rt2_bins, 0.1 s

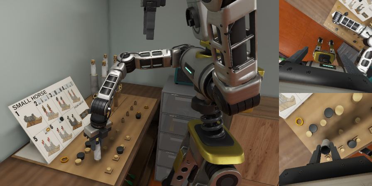R 470 -22 89, 13 -12 -98, -67 -74 0, 29. L 274 56 582, 0 0 -100, 0 -100 0, 110. Base. Camera 333 674 648, -6 -92 -40, -100 5 3

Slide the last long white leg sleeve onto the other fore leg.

0 126 123 141 128 128 128 194 128 128 128 128 128 128 0 128 128 128
